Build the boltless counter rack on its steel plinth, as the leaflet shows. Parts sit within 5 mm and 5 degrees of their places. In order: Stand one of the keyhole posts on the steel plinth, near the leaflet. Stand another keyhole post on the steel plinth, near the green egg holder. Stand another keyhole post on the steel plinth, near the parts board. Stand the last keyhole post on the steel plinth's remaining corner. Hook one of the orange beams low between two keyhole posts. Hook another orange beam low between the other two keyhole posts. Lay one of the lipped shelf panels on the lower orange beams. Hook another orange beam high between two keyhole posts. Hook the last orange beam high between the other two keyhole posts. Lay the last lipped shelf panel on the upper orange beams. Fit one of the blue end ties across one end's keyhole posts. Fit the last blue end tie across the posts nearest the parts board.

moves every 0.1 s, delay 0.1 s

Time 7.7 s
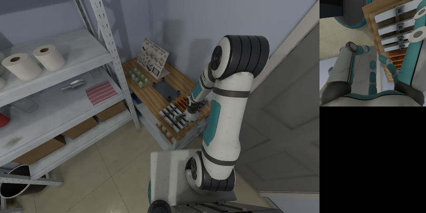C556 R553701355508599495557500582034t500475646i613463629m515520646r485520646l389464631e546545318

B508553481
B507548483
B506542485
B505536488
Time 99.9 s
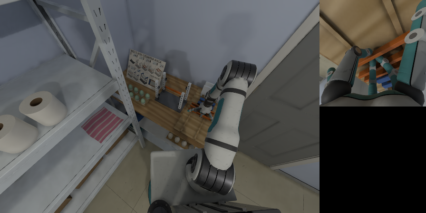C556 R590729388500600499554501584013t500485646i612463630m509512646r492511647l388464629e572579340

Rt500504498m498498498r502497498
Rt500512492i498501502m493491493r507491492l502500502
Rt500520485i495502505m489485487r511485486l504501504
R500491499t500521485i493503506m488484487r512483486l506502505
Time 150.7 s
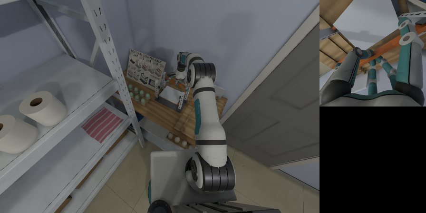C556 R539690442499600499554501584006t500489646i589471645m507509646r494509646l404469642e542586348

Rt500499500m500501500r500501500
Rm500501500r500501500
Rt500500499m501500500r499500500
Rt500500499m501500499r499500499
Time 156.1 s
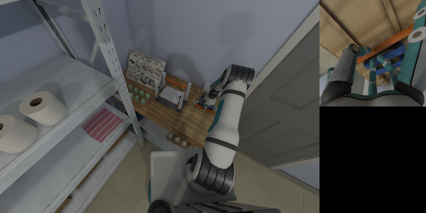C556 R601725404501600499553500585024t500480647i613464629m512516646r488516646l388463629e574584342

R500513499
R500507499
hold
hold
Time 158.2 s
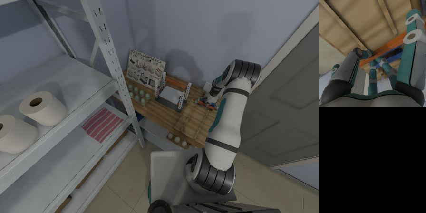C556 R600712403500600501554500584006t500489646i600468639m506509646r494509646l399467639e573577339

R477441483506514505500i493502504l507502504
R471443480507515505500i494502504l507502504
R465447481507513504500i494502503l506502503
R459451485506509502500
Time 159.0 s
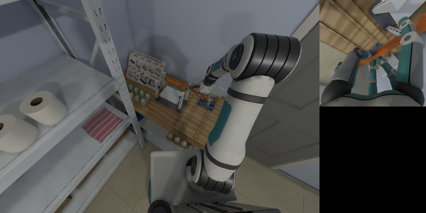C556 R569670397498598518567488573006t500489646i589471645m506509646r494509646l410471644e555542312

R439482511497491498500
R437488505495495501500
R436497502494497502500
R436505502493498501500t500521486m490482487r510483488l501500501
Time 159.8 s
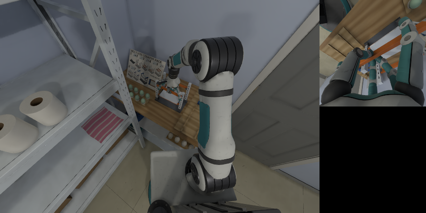C556 R518672404500600501555499583006t500489646i589471645m507509646r494509646l411471645e534547320

R505527521
R512520518500500501500
R509510510
hold
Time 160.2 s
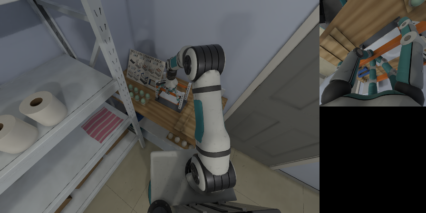C556 R519683412500600499555501584006t500489646i589471645m507509646r494509646l411471645e532558331

R501498499
hold
hold
hold
hold
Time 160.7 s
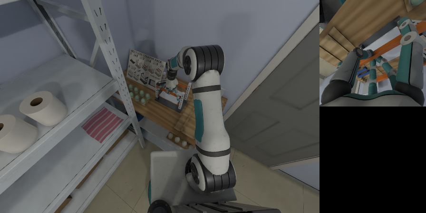C556 R519683413500600500555500584006t500489646i589471645m507509646r494509646l411471645e532559332

hold
hold
hold
R502499499r509483488
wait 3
R503499500
R504499501500500502500
R505500502
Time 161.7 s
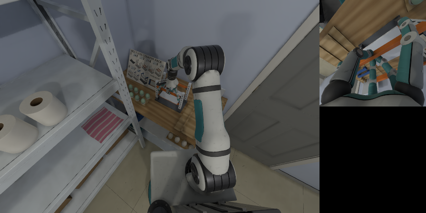C556 R520683413500600500555501584006t500489646i589471645m507509646r494509646l411471645e533559332

R505499503
R504499504499500501500
R504499504
R505500504
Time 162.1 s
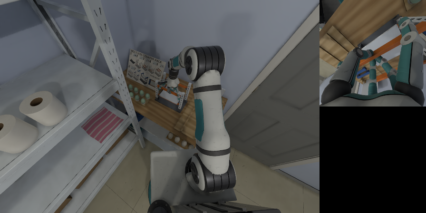C556 R521683415498600498555503584006t500489646i589471645m507509646r494509646l411471645e534560333

R505499504
R505499503
R504500503501500500500
R502502501
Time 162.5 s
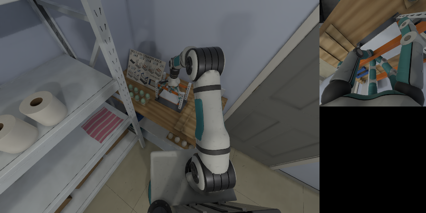C556 R522684416498600498555503584006t500489646i589471645m507509646r494509646l411471645e535562334

R501504499
R501504499
R501504499
R501505499
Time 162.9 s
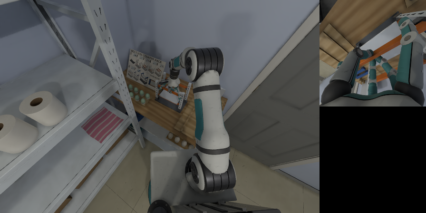C556 R523686417498600499555502584006t500489646i589471645m507509646r494509646l411471645e535563335

R501505499m491482487r508482488
R501504499
R501504499
R501504498
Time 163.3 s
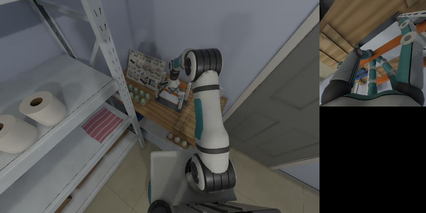C556 R523688417498600499555502584006t500489646i589471645m507509646r494509646l411471645e535564336

R501502499
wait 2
Rt500520486m492484488r508485489
Rt500509495m496492496r503493496
Rt500499500m500500501r499500500
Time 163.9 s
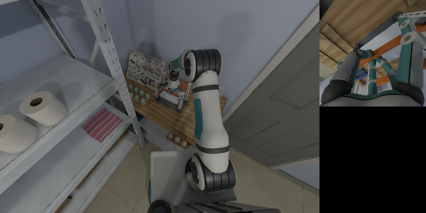C556 R523689417498600499555502584006t500489646i589471645m507509646r494509646l411471645e534565337

Rm500501500
Rm500501499r500500499
Rt500500499m501501499r500501499
Rt500499499m501501499r499501499
Rt500495499i504499498m504504500r496505500l496499498
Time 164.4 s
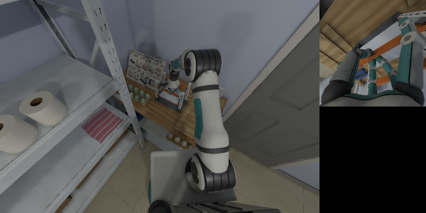C556 R523689417498600499555502584011t500486647i589471645m508511646r493511646l411471645e534565337

Rt500493499i514495492m504505500r495506500l487496492
Rt500495501i516495491r497505501l485495491
Rt500498501i515495490r498502501l485495490
R501491499i511496491l489496491
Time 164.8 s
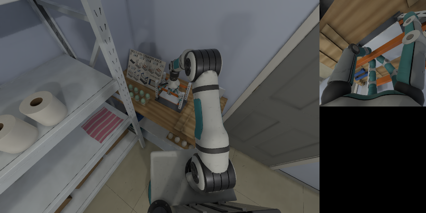C556 R523689417498600499555502584021t500481646i597469641m511514646r489515646l404469641e534565337

R501480498i508497493l492497493
R498473494l494498495
R495473489
R495481491
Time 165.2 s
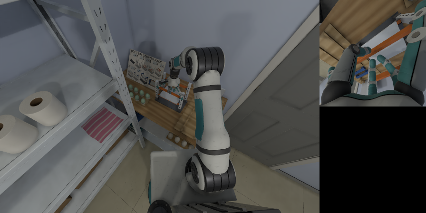C556 R522683416498600499555502584024t500480647i611464630m512516646r488516647l389463630e534561334

Ri501500499
R501499499
hold
R502498498t500499500m500501500r500501500
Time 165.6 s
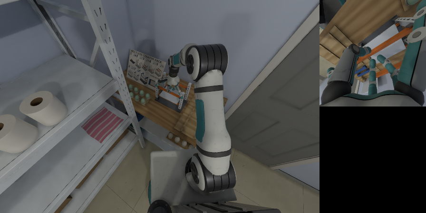C556 R521678414498600499555502584024t500480647i612463629m512516646r488516647l387463629e534558331

R510491497498501500500t500496500m502504500r498503500
R523482497496503500500t500492500m505506500r496506500
R539475499495504500500
R550470502495505500500r497504500
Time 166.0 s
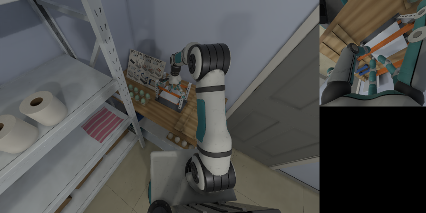C556 R525675414498600496556504583031t500476647i613463629m513519646r486519646l387463629e536557330

R555474511498503499500
R556481522502501499500
R556491529505500498500m500501500
R556497532508499497500
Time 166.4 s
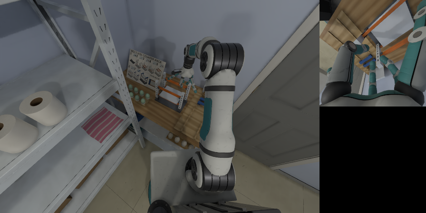C556 R547664419498600494560506580040t500472647i613463629m517522646r484522646l387463629e545557331

R556502531509497496500
R557506529508497496500
R558511525507497496500
R558516521507498496500
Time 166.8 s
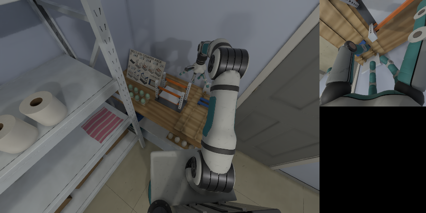C556 R571665432502600504558495582040t500472647i613463629m516523646r484522646l387463629e554564336

R558520517506498496500
R559522514505498496500
R559523512506499495500
R559522511507500495500
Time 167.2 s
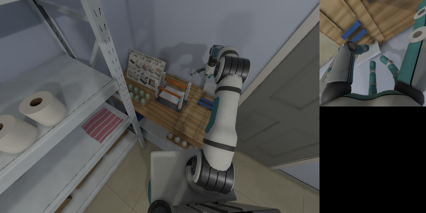C556 R596673441507599512554486583040t500472647i613463629m516523646r484523646l387463629e565576341

R557523510508500495500
R554526508508500494500
R540528505506500495500
R523527503504500497500
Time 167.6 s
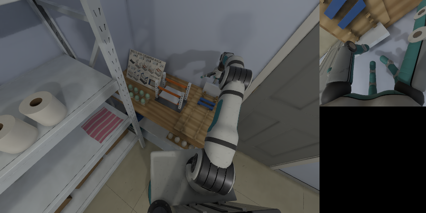C556 R621684446514597522553474581040t500472647i613463629m516523646r484523647l387463629e575588343

R509519501502500498500
hold
hold
hold
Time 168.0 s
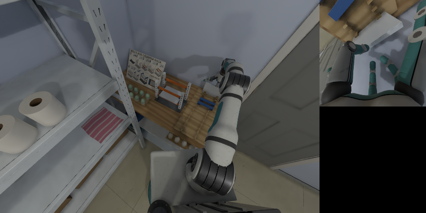C556 R627692447517595525552470580040t500472647i613463629m516523646r484523647l387463629e578595344

hold
hold
R500499499
R499502499
R496510500501501500500
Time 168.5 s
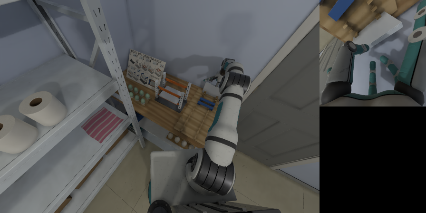C556 R627692447517595525552470580040t500472647i613463629m516523646r484523647l387463629e578595344

R494517500
R496517500
R498513500
R499513499
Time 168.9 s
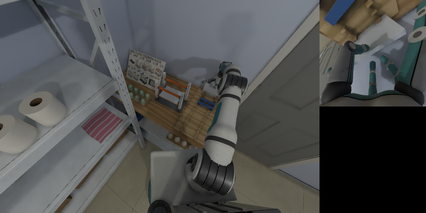C556 R626698447517595526553469579040t500472647i613463629m516523646r484523647l387463629e578598345

R499513498
R500512498
R500510499
R500505499
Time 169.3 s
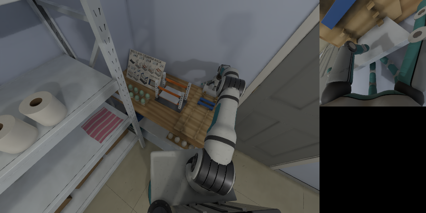C556 R626704447517595526553469579040t500472647i613463629m516523646r484523647l387463629e578602346

hold
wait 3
R499499499
R498499499
hold
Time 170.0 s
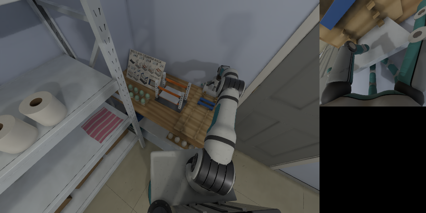C556 R626706447517595526553469579040t500472647i613463629m516523646r484523647l387463629e578604346

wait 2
Rt500503500m499499500r501498500
Rt500505500m498496500r503496500
Rt500505500
Rt500505500m497496500r503496500
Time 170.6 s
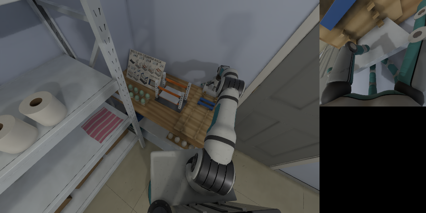C556 R625706447517595526553469579037t500475647i613463629m516522646r484521647l387463629e578603346

Rt500505500m497496500r503496500
Rt500505500m497497500r503496500
Rt500505500m497496500r503496500
Rt500505500m497496500r503496500
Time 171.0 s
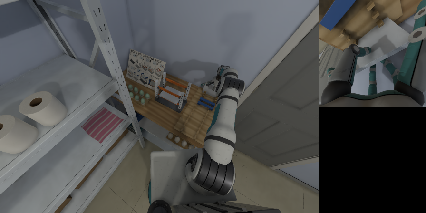C556 R626706447517595526553469579026t500480647i613463629m513518647r487517647l387463629e578603346

Rt500505500m497496500r503496500
Rt500505500m497496500r503496500
Rt500505500m497496500r503495500
Rt500505500m497496500r504495500
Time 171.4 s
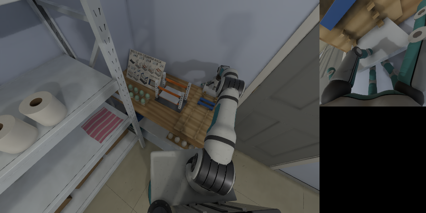C556 R626706447517595526553469579014t500487647i613463629m509513647r491512647l387463629e578603346

Rt500501500m497496500r501499500
Rt500500499m497495500r500499499
Rt500505497i499500501m498498498r503495497
Rt500509495i496501504m497496496r505493496l502501502
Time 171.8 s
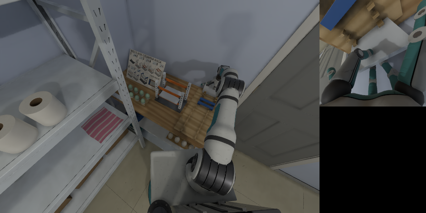C556 R626706447517595526553469579009t500488648i613463629m507510648r492511648l387463629e578603346

Rt500512494i494502505m496494495r507492495l506502505
Ri494502505r506492495l507503506
R499496499i494502505m496495497r505493496l506502505
R499488499i494502505r504493496l506502505
